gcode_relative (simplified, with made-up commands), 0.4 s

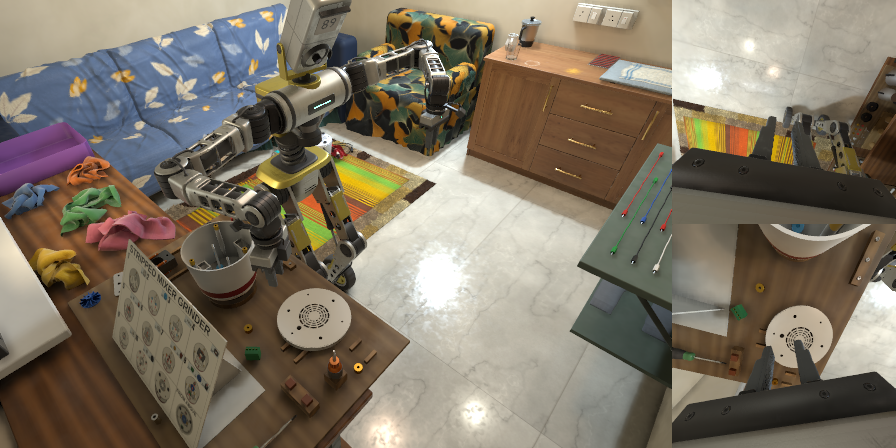R 406 -471 215, -1 0 -100, -48 88 0, 29. L 343 303 208, 0 0 -100, 0 -100 0, 23. Base. Camera 951 -807 927, -53 53 -67, 73 68 -3

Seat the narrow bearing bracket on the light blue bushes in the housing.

T1 G91 G1 X-87.2 Y-4.4 Z9.9 A-0.2 B-0.3 C-4.9 S31.7
